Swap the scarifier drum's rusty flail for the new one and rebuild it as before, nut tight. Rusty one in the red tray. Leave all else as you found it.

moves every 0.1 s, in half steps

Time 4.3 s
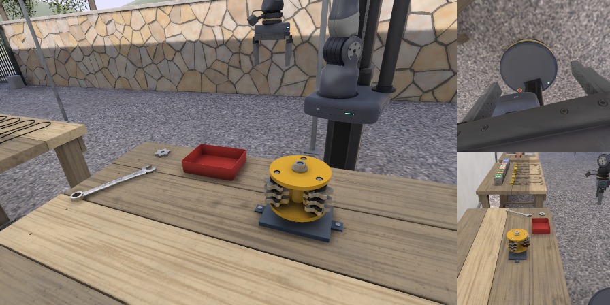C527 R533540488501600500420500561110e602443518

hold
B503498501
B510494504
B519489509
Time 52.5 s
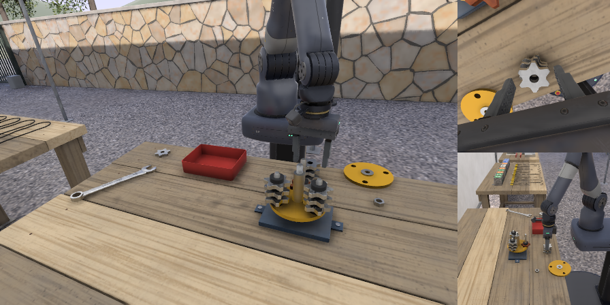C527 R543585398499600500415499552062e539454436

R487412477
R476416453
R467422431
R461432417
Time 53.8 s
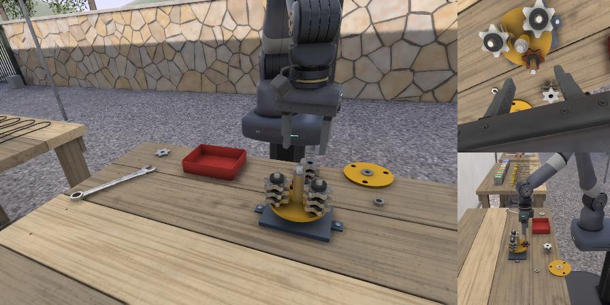C527 R531563370500600501415499552062e533453437

R500512500498486499500
R500530500498474499496
R499546502500480500500
R499554502500492500500
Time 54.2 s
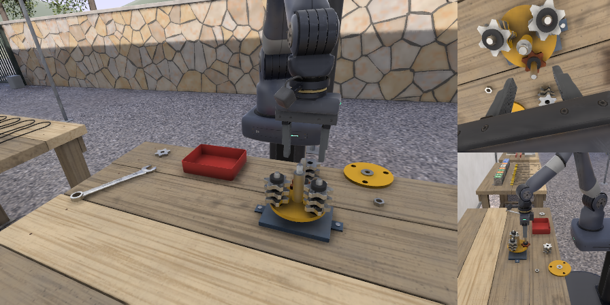C527 R531569370500600500409500541058e533455434

R499560502
R499562502
R499552502
R500540503
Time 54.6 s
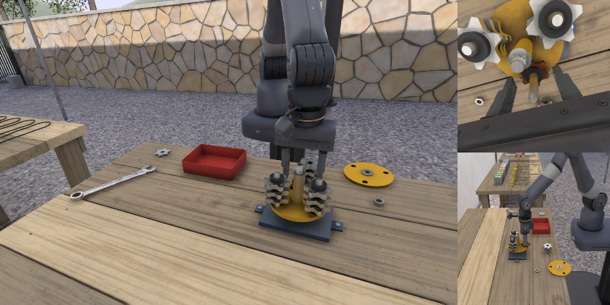C527 R531582370500600501408500540058e533460426

R500524503
R499514502
R499506502
hold
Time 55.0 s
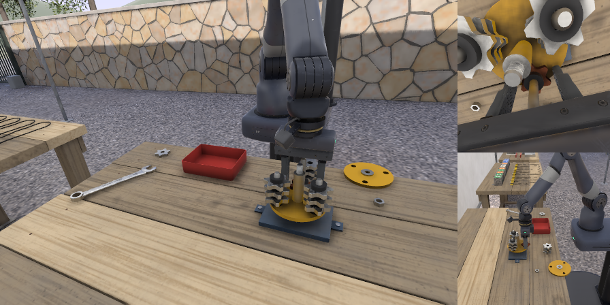C527 R531586370500600500409500540058e533461423

hold
R499498502500500500477
hold
hold
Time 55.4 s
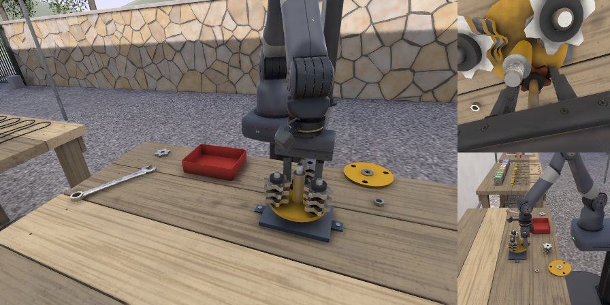C527 R531586370500600500409500540047e533462423

hold
hold
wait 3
R500478503
R500454503
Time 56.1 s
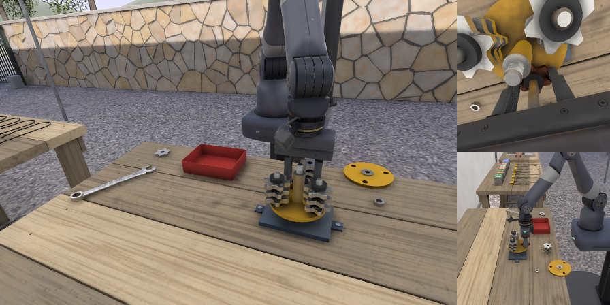C527 R531584370500600501409500540046e533461424

R499432502
R499420502
R499416502
R495418506
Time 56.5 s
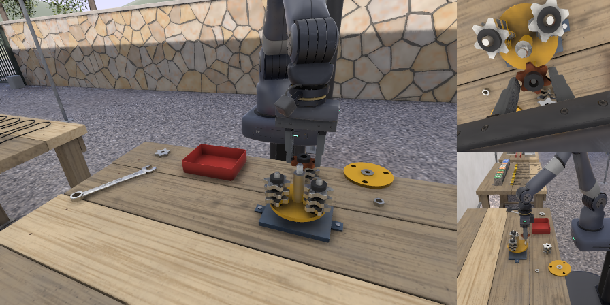C527 R531569370500600500409500540046e533455434

R478434521
R459456539
R439490559
R423516577
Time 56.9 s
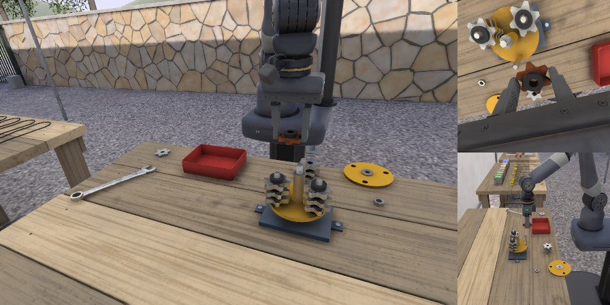C527 R523560378500600500408500540046e531450444

R412532586
R409538591
R406542592
R406542592
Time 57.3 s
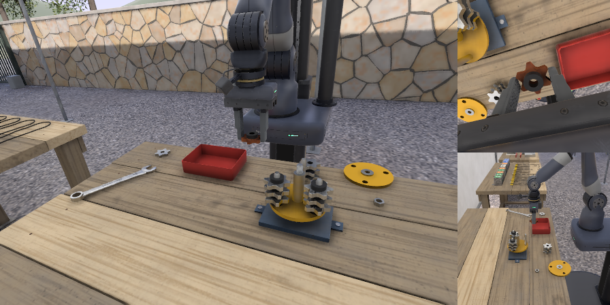C527 R504567396501600500409501540046e525448451

R406540592
R410540587
R421542575
R437542562502498501500
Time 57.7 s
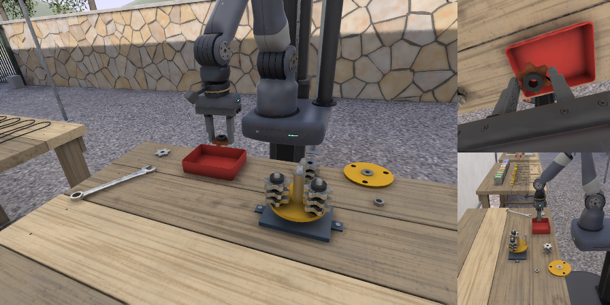C527 R485576414501600500409501540046e515449453

R461538541
R481534518
R494520505
hold
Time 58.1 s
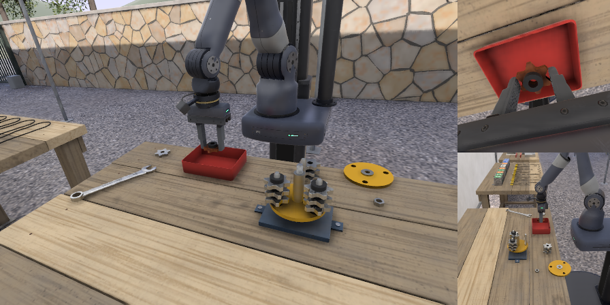C527 R480583419501600500408500540046e509452450

hold
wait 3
R501500498
hold
hold
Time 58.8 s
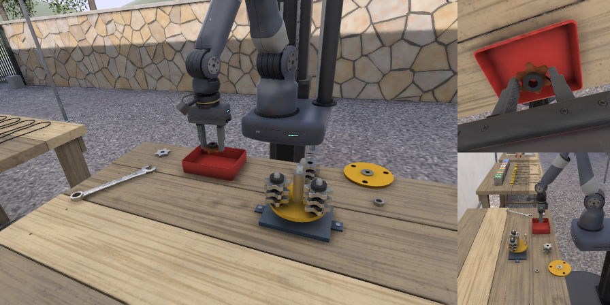C527 R480583419501600500408500540046e509452450

hold
R499514502
R499532502
R500544500
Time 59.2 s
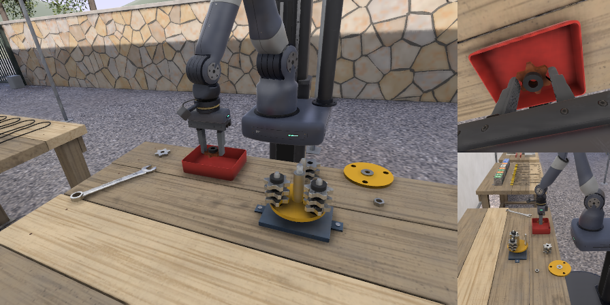C527 R480588419501600501408500540046e506453448

R500548500
R502542501
R500528503499500502500
R500516503
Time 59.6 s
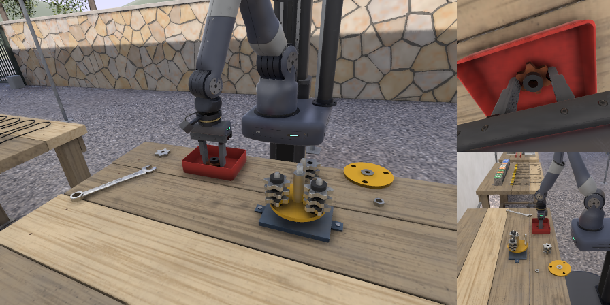C527 R480596419500600500408500540046e501458442

R500510500
R500504500
R500500500500500500510
R502500501500500500509
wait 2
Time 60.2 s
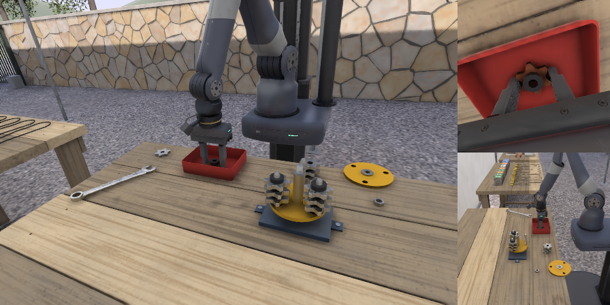C527 R480597419500600500408500540046e500459441

hold
R499500502
hold
hold
hold
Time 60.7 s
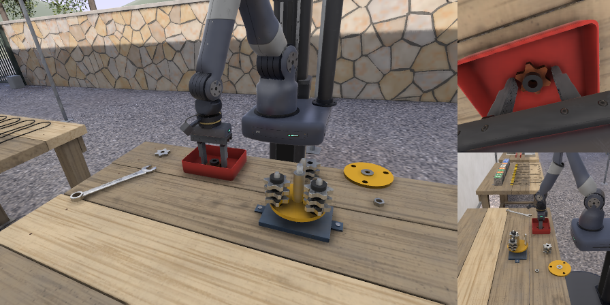C527 R480597419500600500408500540055e500459441

R503488500
R503480500
R502486501
R502494501
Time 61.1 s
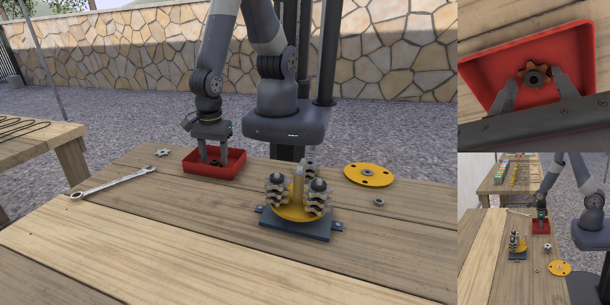C527 R480595419500600500408500540055e502457442

hold
hold
R500500500500500500460
hold
hold
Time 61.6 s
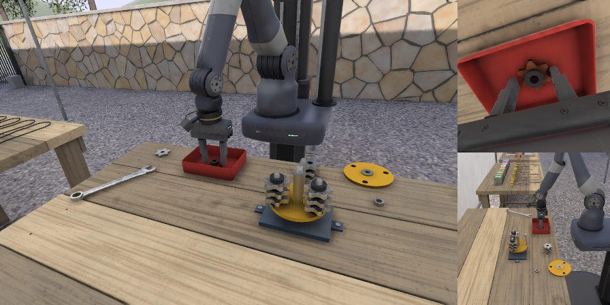C527 R480594419500600500408500540046e502457442

hold
hold
hold
hold
hold
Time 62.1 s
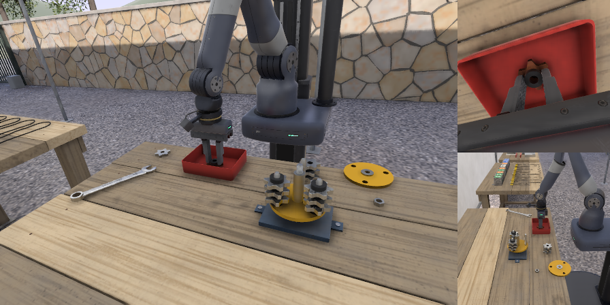C527 R480594419500600500408500540027e502457442

R500478503
R499456502
R494442505500502500500
R483442512500506500500
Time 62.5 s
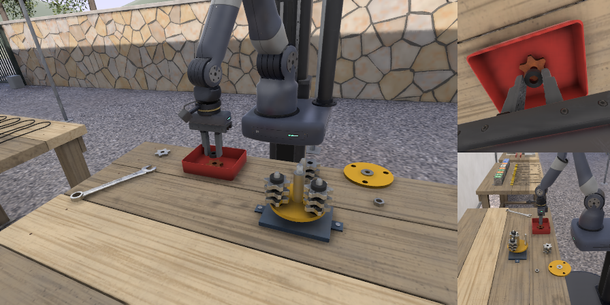C527 R480587419500600500408500540027e506453448

R458460525500510500500
R431482540500512500500
R408504553500514500500
R394512565502516501500
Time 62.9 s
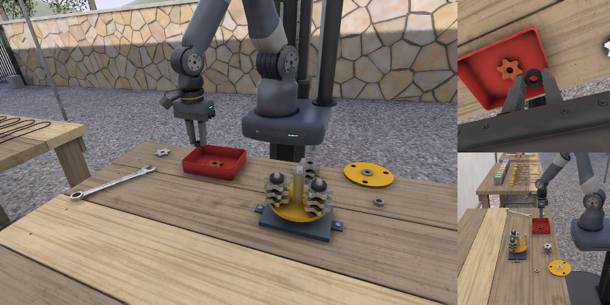C527 R466582427501600500412501548027e503452455

R389516568502518501500
R389518568502518501500
R401516559502516501500
R418512550502514501500
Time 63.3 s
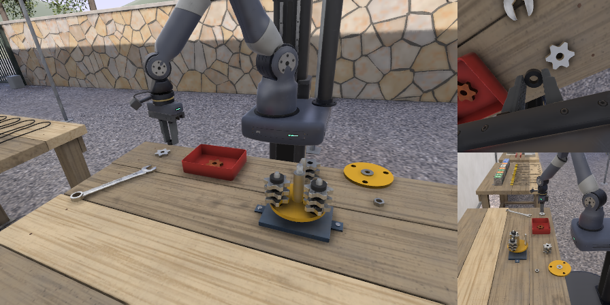C527 R443586440501600500419501559027e488458459

R442508536502510501500
R463506522500506503500
R483502509
R495500504
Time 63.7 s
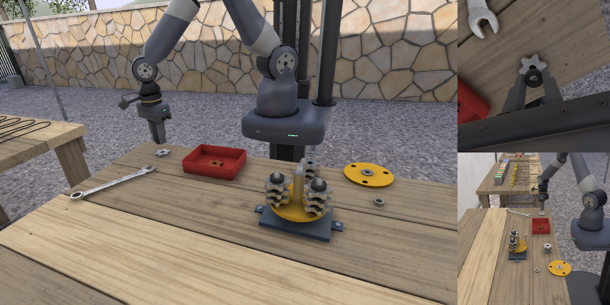C527 R434587446500600500422500563027e483461462

hold
hold
R504516498
R507532498500502500500
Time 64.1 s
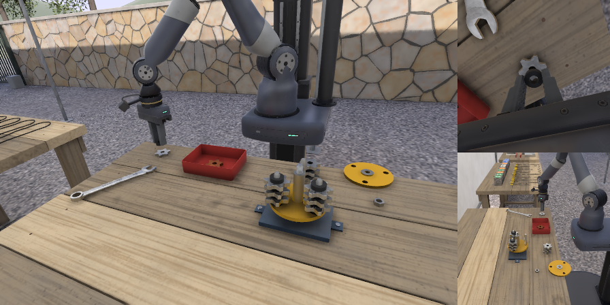C527 R434590446500600500422500563027e482462461

R504534498
R503528500
R503520500
R503514500
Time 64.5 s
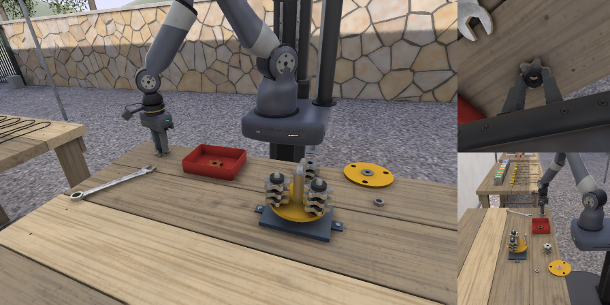C527 R435595445500600500423500564027e479465460

R500506500
R500502500500500500535
hold
hold
